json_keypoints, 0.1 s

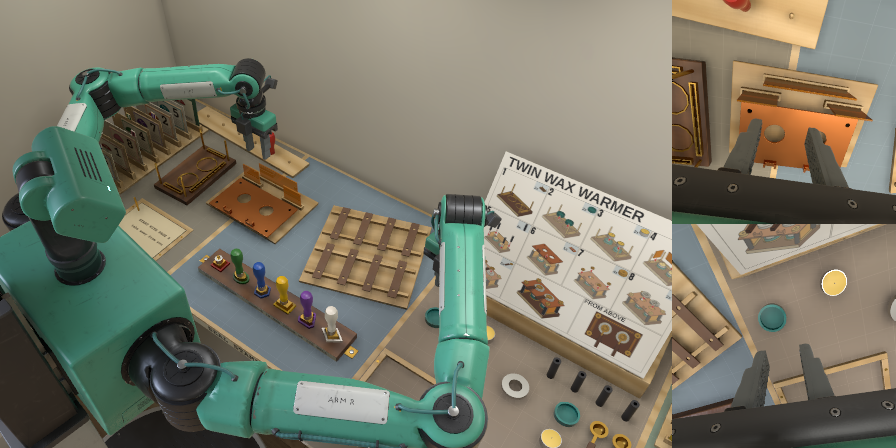R 603 -360 145, 0 0 -100, 0 -100 0, 32. L 609 248 141, 0 -1 -100, 13 -99 1, 44. Base. Camera -100 -763 1166, 47 49 -73, 71 -70 -1
{"right": {"points": [603.2, -359.8, 265.0, 603.1, -334.2, 145.0, 603.2, -385.9, 145.1]}, "left": {"points": [608.2, 249.5, 261.0, 612.8, 216.2, 141.4, 604.4, 280.0, 140.7]}, "base": [0.0, 0.0, 0.000]}

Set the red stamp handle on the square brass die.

{"right": {"points": [602.9, -359.7, 265.0, 602.7, -334.2, 145.0, 602.9, -385.9, 145.1]}, "left": {"points": [642.5, 278.3, 262.2, 652.4, 247.3, 142.3, 634.0, 309.0, 142.1]}, "base": [0.1, 0.1, 0.000]}
